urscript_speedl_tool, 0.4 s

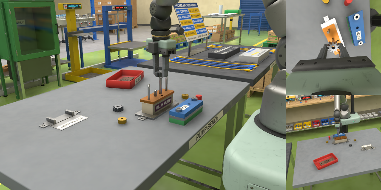R 61 241 965, 0 100 0, 61 0 -79, 39. Base. Camera 383, 0 32 95, 100 1 0

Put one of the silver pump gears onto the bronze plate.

speedl(in_tool([0.000, 0.000, 0.027, 0.00, 0.00, 0.00]), a=5)
rq_move(189)
set_base([0.000, 0.000, 0.000])
